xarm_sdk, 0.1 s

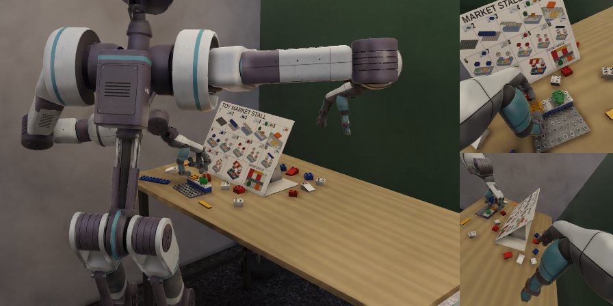R 424 -593 273, -10 8 -99, 78 63 -3, 119, tips 21 -14 152, 30 130 154, 6 130 155. L 458 -81 45, -19 -14 -97, -70 71 3, 21, tips 25 -29 134, 25 -86 135, 9 -55 84. Base. Camera -1552 -538 826, 94 15 -32, 16 -99 0
right.set_servo_cartesian([424.2, -593.4, 272.6, -178.5, -7.2, 128.6])
right.set_gripper_position(850)
right.move_thumb(21.3, -13.6, 151.9)
right.move_index(29.9, 129.6, 153.6)
right.move_middle(5.8, 130.3, 154.5)
left.set_servo_cartesian([457.9, -81.1, 44.6, 178.1, -13.5, -135.2])
left.set_gripper_position(148)
left.move_thumb(24.7, -29.0, 133.6)
left.move_index(25.3, -85.6, 135.1)
left.move_middle(8.6, -54.7, 84.0)
base.move(0.0, 0.0, 0.0)

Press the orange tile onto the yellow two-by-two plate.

right.set_servo_cartesian([424.6, -593.2, 272.6, -178.5, -7.2, 128.5])
right.move_thumb(21.2, -13.5, 151.9)
right.move_index(30.0, 129.5, 153.6)
left.set_servo_cartesian([477.4, -72.4, 56.6, 178.0, -12.7, -142.5])
left.set_gripper_position(157)
left.move_thumb(24.7, -28.6, 133.8)
left.move_index(25.0, -87.2, 135.0)
left.move_middle(8.7, -54.8, 91.2)
